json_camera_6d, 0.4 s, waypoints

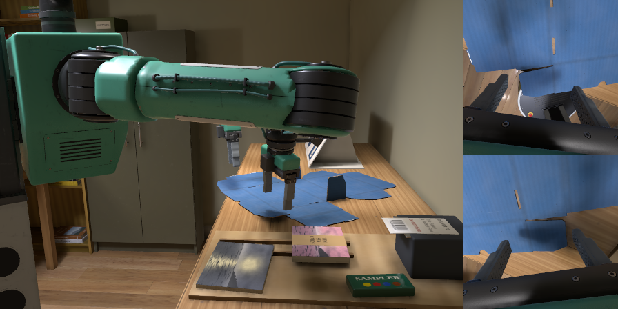R 113 103 1091, -2 93 37, 41 35 -84, 90. L 7 21 1357, 9 99 8, 13 7 -99, 92. Base. Camera 392, -3 -98 -21
{"right": {"position": [0.113, 0.103, 1.091], "rotation": [0.913, -0.133, 0.386, 0.408, 0.349, -0.844], "gripper": 0.090}, "left": {"position": [0.007, 0.021, 1.357], "rotation": [0.988, -0.097, 0.121, 0.128, 0.069, -0.989], "gripper": 0.092}, "base": [0.000, 0.000, 0.000]}

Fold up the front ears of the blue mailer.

{"right": {"position": [0.115, 0.133, 1.098], "rotation": [0.912, -0.115, 0.393, 0.407, 0.356, -0.841], "gripper": 0.090}, "left": {"position": [-0.005, 0.078, 1.359], "rotation": [0.915, -0.119, 0.387, 0.390, 0.006, -0.921], "gripper": 0.092}, "base": [0.000, 0.000, 0.000]}
